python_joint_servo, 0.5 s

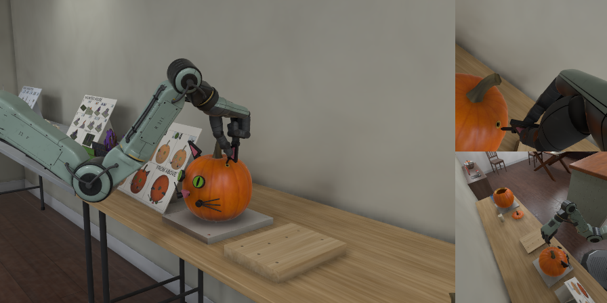R joints 8 47 98 32 -103 -24, 750 41 1001, 17 12 -98, 79 58 21, 0, tips 19 44 148, 23 65 151, 8 54 75, -13 52 68. Torso joints 473. Base. Camera 661 -1173 1244, 6 98 -20, 100 -6 1
arm.servo_j([0.133, 0.826, 1.714, 0.566, -1.802, -0.423])
arm.gripper.move(0.000)
arm.move_thumb(0.019, 0.044, 0.148)
arm.move_index(0.023, 0.065, 0.151)
arm.move_middle(0.008, 0.054, 0.075)
arm.move_ring(-0.013, 0.052, 0.068)
torso.move(0.473)
base.move(0.000, 0.000, 0.000)

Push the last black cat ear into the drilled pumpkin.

arm.servo_j([0.102, 0.794, 1.767, 0.462, -1.780, -0.292])
arm.move_thumb(0.022, 0.056, 0.145)
arm.move_index(0.025, 0.051, 0.145)
